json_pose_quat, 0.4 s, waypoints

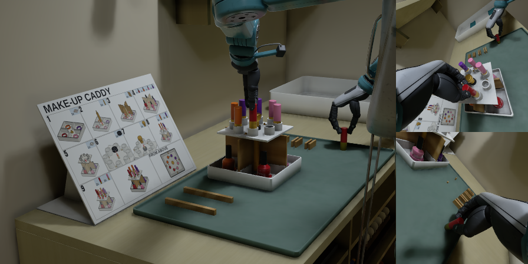R 320 -317 72, 0 0 -100, 99 17 0, 14, tips 15 31 124, 24 59 125, 7 60 126. L 439 57 220, -4 -3 -100, -50 87 0, 13, tips 15 -34 125, 24 -64 126, 6 -60 125. Base. Camera -208 1301 562, 52 -80 -28, -84 -54 -2
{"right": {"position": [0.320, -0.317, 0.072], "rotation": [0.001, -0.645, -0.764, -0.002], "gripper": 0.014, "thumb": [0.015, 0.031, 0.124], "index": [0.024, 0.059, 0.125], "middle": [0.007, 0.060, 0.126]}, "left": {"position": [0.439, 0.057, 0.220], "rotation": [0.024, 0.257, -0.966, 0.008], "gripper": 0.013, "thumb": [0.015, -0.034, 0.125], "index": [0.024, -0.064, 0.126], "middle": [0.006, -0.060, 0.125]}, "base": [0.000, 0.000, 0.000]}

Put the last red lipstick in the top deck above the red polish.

{"right": {"position": [0.320, -0.317, 0.079], "gripper": 0.000, "thumb": [0.016, 0.036, 0.123], "index": [0.023, 0.057, 0.125], "middle": [0.007, 0.057, 0.125]}, "left": {"position": [0.439, 0.057, 0.214], "gripper": 0.000, "thumb": [0.015, -0.035, 0.125], "index": [0.024, -0.063, 0.126], "middle": [0.006, -0.059, 0.125]}}
